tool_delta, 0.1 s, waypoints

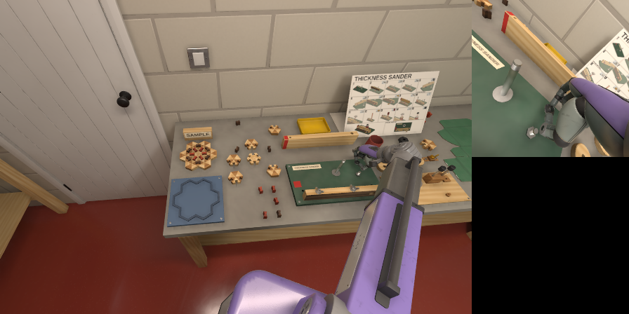R 534 780 557, -1 100 -1, -21 1 98, 0, tips 17 32 105, 18 62 105, 7 33 70, -8 29 64, -17 31 57. Base. Camera 831, 0 80 60, 100 0 0

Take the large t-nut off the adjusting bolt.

R497514511499500581500t500503498i501495497m500500500r499500499l501500501 B500500500
